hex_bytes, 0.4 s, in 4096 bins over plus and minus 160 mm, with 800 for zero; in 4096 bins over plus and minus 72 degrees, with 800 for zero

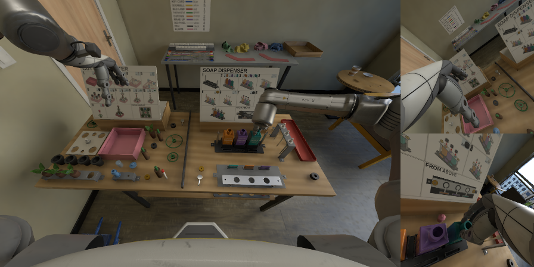R 306 551 475, 2 100 2, 66 -2 75, 18, tips 15 32 134, 26 63 135, 6 68 135, -11 46 60. L -285 261 405, 0 100 0, 0 0 -100, 104, tips 9 10 133, 25 -112 135, 6 -113 135, -11 -113 131. Base. Head 0 50. Camera 686, 0 77 64, 100 0 0

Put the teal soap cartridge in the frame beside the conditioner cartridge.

800800800800800800C4C7EE76080F8128748057FF872806800800800800800800800800800000800800800800800800800800800800800800800800800800800
